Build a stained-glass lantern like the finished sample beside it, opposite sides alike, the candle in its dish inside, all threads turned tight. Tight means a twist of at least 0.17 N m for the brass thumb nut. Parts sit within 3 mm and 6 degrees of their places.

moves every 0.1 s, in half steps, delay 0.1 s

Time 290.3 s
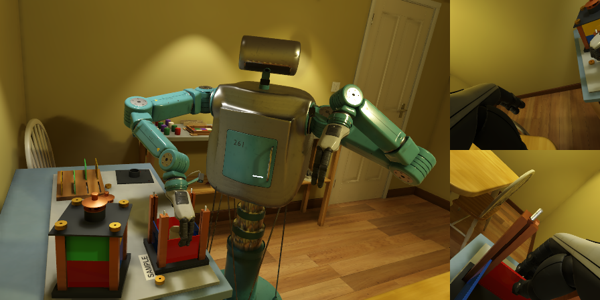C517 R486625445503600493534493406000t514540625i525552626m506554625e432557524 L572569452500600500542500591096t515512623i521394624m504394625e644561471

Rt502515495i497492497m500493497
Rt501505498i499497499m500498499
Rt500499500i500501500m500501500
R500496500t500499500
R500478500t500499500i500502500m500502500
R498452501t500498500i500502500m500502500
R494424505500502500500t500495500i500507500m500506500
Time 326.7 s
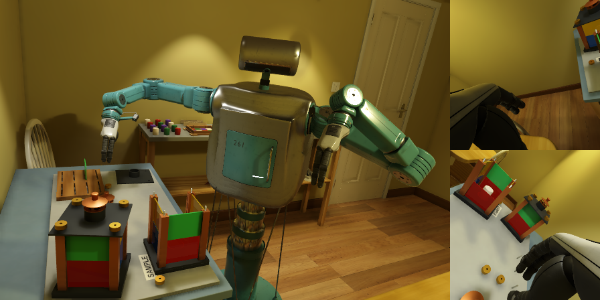C517 R403601527492599490510491401027t515526624i524568625m507568625e425548623 L572569452500600500542500591096t515512623i521394624m504394625e643561470

R420524597501574494500e545490546
R418526596501574494500e538494533
R421528596499574496500e532496526 Le503496500
R421532596497574497500e524504519
R423534592496570498500e516512513
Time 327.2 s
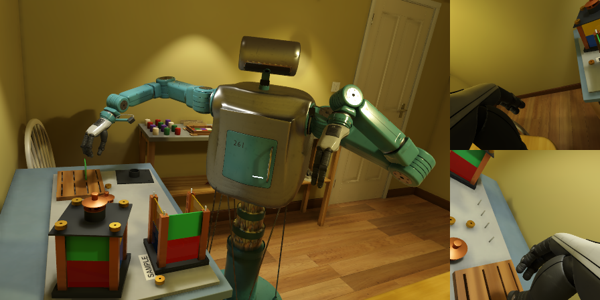C517 R382608554493600495445492417027t515526624i524568625m507568625e437546635 L572569452500600500542500591096t515512623i521394624m504394625e643561470

R429540587497564497500e507518505
R444544567497552497500
R465544539499532498500
R484536516500514500500
R495518504
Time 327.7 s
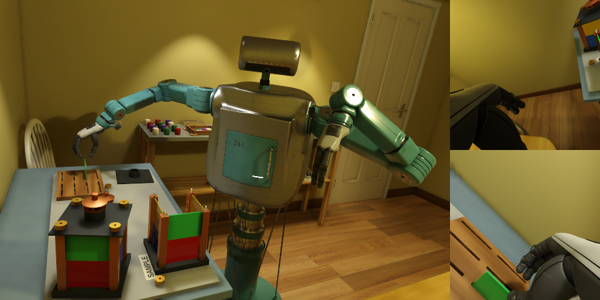C517 R365618573493600496411492455027t515526624i524568625m507568625e438550636 L572569452500600500542500591096t515512623i521394624m504394625e644561470

R500506500501502502500
hold
hold
hold
R499518498t500504500i500496500m500495500
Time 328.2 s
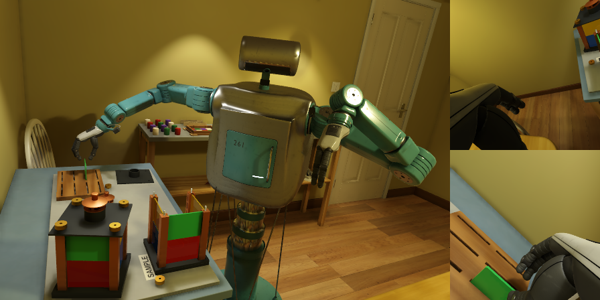C517 R365621574492600496410492457027t515526624i524568625m507568625e438551636 L572569452500600500542500591096t515512623i521394624m504394625e644561470

R497538497
R497540497t500504500i500496500m500494500
R499532498t500504500i500496500m500494500
R502518499i500496500m500494500
Rt499503500i500496500m500494499
